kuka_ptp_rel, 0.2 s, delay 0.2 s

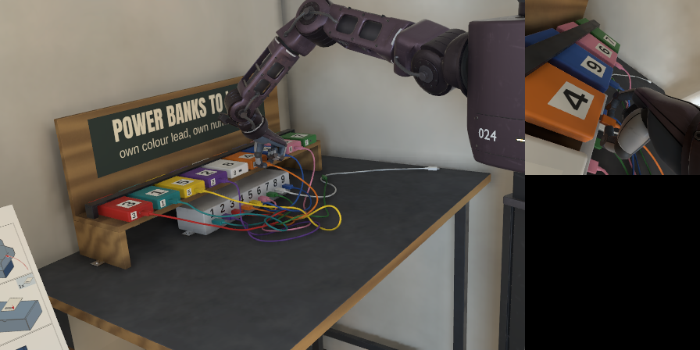R joints -16 110 -44 76 -72 69 -31, 163 -645 931, 4 -7 -100, -99 -15 -3, 2, tips 16 28 90, 22 45 90, 5 38 53, -9 36 47, -18 35 43. Torso joints 692. Base. Camera 852 535 1322, -47 -83 -29, -85 51 -9

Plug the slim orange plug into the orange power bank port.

PTP_REL {A1 -1.56, A2 2.09, A3 -0.81, A4 4.89, A5 -4.51, A6 -4.38, A7 9.54}
GRIP(0.0)
SET_index({index_x 0.0, index_y -1.0, index_z 0.0})
